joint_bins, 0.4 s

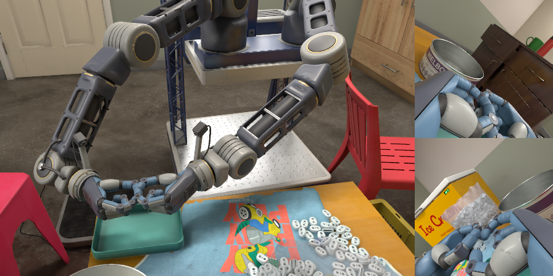R joints 52 94 5 43 -97 -90 133, 724 -433 101, 18 98 0, 98 -18 0, 9, tips 14 23 91, 17 53 92, 5 38 53, -9 36 46. L joints -14 104 67 54 101 22 -94, 726 -443 113, -23 -97 -3, -97 23 10, 0, tips 16 -34 90, 16 -41 91, 6 -38 53, -8 -37 47. Torso joints 318. Camera 1205 -410 520, -83 18 -53, 22 98 -1

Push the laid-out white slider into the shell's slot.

128 128 128 128 128 128 128 0 127 122 130 127 133 131 128 128 127 128 128 128 129 126 129 131 132 127 124 2 127 131 130 127 126 130 128 128 128 128 128 128 128
